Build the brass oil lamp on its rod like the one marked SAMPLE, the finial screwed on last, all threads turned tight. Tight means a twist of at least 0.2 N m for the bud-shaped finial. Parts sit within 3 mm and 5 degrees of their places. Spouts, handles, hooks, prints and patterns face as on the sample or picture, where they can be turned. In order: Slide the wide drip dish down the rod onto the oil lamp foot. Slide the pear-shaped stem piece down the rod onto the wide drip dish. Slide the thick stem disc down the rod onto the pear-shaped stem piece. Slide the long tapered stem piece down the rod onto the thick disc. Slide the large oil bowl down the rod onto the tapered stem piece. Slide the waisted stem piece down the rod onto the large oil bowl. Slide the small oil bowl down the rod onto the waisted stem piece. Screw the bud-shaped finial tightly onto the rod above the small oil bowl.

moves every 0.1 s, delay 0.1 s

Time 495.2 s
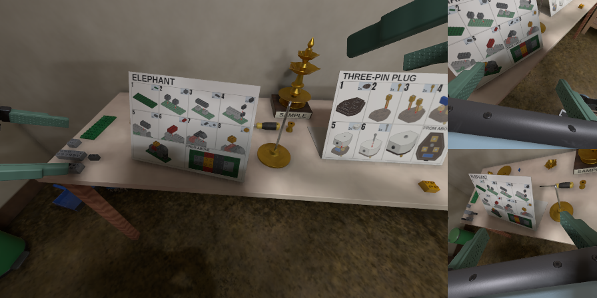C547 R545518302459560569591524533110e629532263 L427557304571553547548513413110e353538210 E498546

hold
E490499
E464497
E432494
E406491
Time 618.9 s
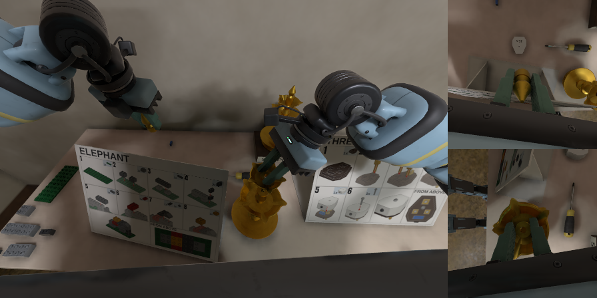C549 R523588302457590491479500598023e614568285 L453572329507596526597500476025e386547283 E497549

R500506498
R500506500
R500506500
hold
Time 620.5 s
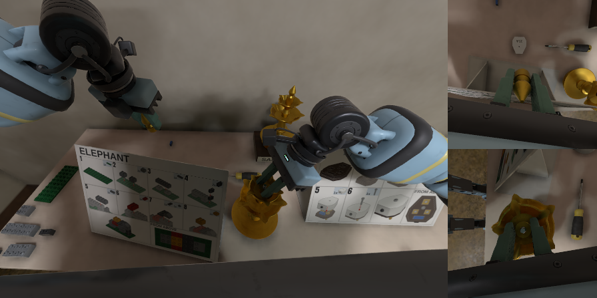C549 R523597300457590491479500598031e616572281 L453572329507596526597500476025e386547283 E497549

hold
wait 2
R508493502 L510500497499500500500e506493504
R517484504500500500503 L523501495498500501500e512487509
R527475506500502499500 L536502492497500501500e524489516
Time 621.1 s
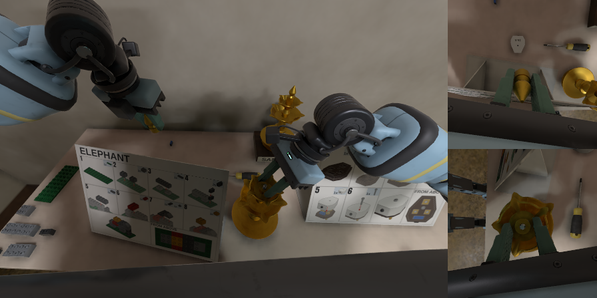C549 R524596300457590491479500598032e617571281 L455572328507596526597500476025e387546283 E497549

R533471508500505499506 L545503490496500501500e534493521
R535473509500511499500 L550503489496500501500e539485520
R533479508499516499509 L551503488496500501500e541484518
R529484507500517499500 L550502488495499501500
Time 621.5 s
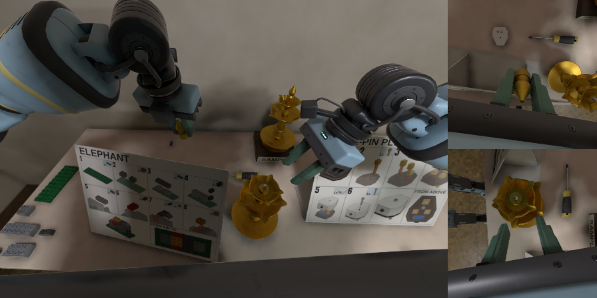C549 R539583304457590496491500600048e626564274 L476573324505598520597500476025e400541291 E497549

R527488507500518499508 L549506487494498501500
R525489507500518499500 L548506484494498501500
R524492506499518499509 L546509480494498501500e543490507
R523493505499518498500 L542514474494498501500e538491504
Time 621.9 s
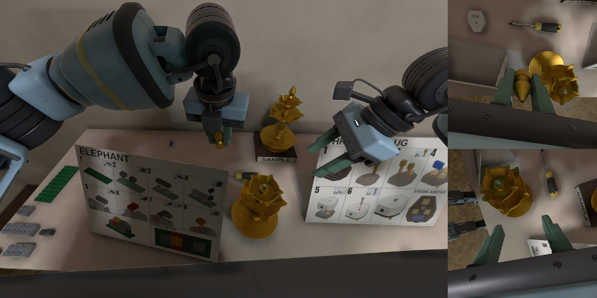C549 R551578306459591507518500598065e633558265 L498576317502599511598500478025e421539298 E497549

R522494505500518498506 L537517469494498501500e534501503
R523495505500517499500 L532520466495498501500
R525494505500518499505 L527520466496497501500
R527494505499518499500 L520516472497498500500
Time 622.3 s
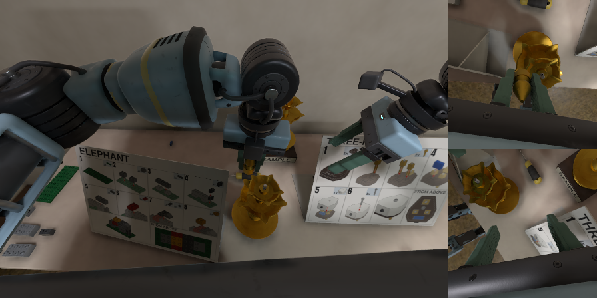C549 R562575309464592518544500590078e638554257 L514584304500600503598500482025e436538299 E497549

R529495505499518499500 L513512480497499500500
R530495505499517499500 L506505490
R530495505499516499500
R525496504500513499500
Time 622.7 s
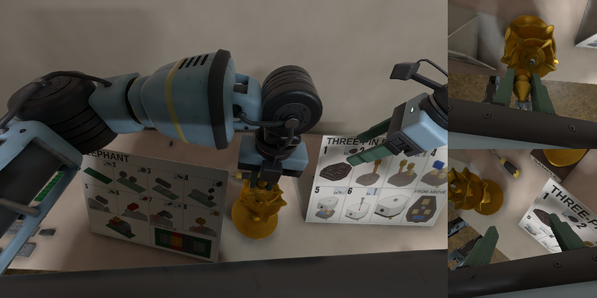C549 R575573311471592525567501574078e642549247 L519588296500600500599500484025e443541299 E497549

R517498503500509499500
R509499501500505499500
hold
hold
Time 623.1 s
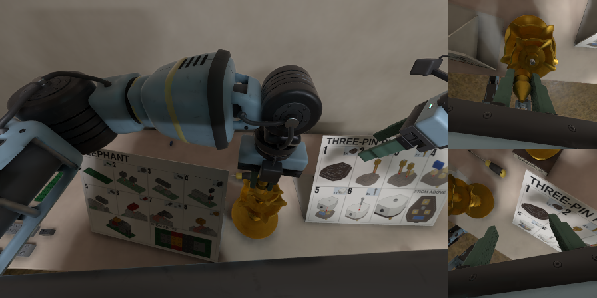C549 R581572312475593528575500566078e643547242 L519588296500600500599500484025e443541299 E497549

hold
L505501505
L510502509
L511504509
L508505506501500500500
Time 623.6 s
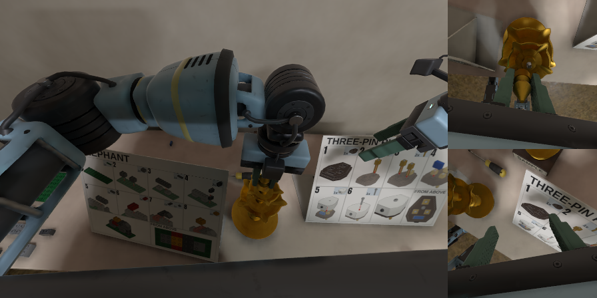C549 R581572312475593528575500566078e644547242 L520589298500600500599500484025e445541299 E497549

L504504503
hold
hold
hold
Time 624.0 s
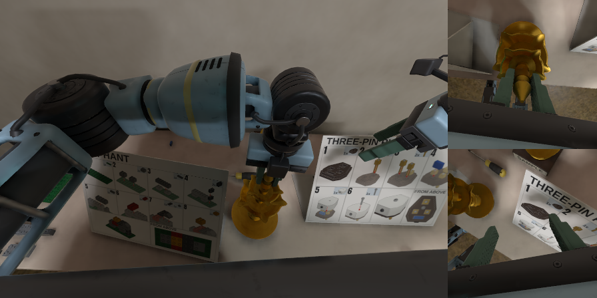C549 R581572312475593528575500566078e643547242 L523590300500600500599500484025e447542299 E497549

L500501501
L500503501
L500505500
L500505500
L500504500
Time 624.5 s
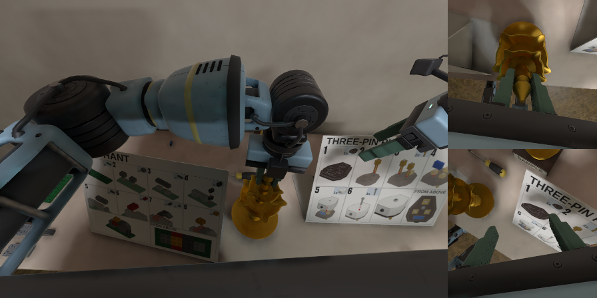C549 R581572312475593528575500566078e643547242 L523592301500600500599500484025e447543299 E497549

L500504500
L500505500
L500505500
L500505499
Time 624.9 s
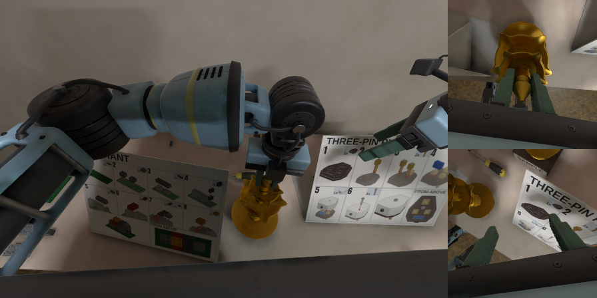C549 R581572312475593528575500566078e643547242 L523594301500600501599500484025e447544299 E497549

hold
L500500500
hold
hold
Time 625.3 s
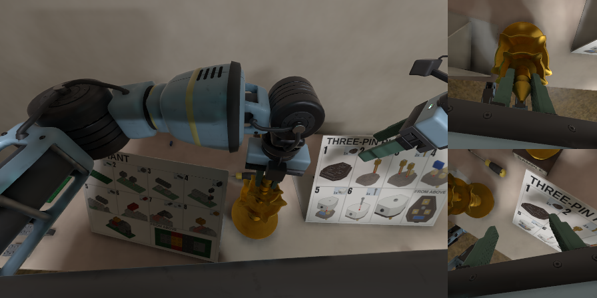C549 R581572311475593528575500566078e643547242 L523594301500600501599500484025e447544299 E497549

hold
hold
hold
L501500500500522500500
L501500499500544500500
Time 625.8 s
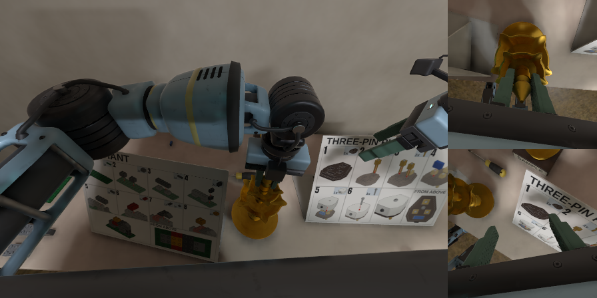C549 R581572312475593528575500566078e643547242 L523594301500600501598500479025e447544299 E497549

L500500500500551500500
L500500500500552500500
L499500500500553500500
L499500500500553500500
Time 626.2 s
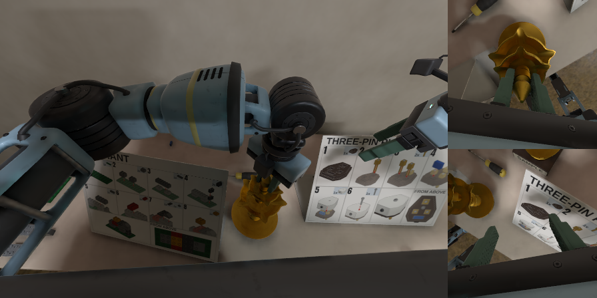C549 R581572312475593528575500566078e643547242 L523594300500600501563500423025e447544299 E497549

L499500501500552500500
L499500501500552500500
L499500502500552500500
L498500502500552500500
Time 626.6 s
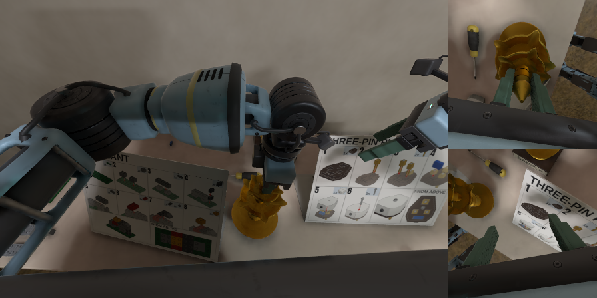C549 R581572312475593528575500566078e643547242 L524594300500600500489500401025e447544299 E497549

L499500503500552500500
L499500503500552500500
L499500504500552500500
L499500504501552500500
